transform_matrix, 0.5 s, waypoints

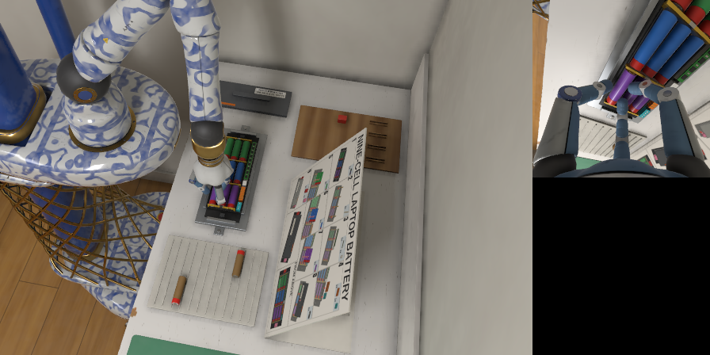R 344 -60 38, 1 -1 -100, 100 -1 1, 25, tips 0 -23 146, 16 11 145, -16 11 145. Base. Camera 566 -728 1213, -8 53 -85, 99 17 2
matrix: 0.014 1.000 0.013 0.344 1.000 -0.014 -0.010 -0.060 -0.010 0.013 -1.000 0.038; gripper: 0.025; thumb: 0.000 -0.023 0.146; index: 0.016 0.011 0.145; middle: -0.016 0.011 0.145
base: 0.000 0.000 0.000

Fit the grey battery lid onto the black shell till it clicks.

matrix: 0.016 1.000 0.012 0.344 1.000 -0.016 -0.010 -0.060 -0.010 0.013 -1.000 0.067; gripper: 0.045; thumb: 0.000 -0.031 0.147; index: 0.026 0.015 0.146; middle: -0.027 0.015 0.147
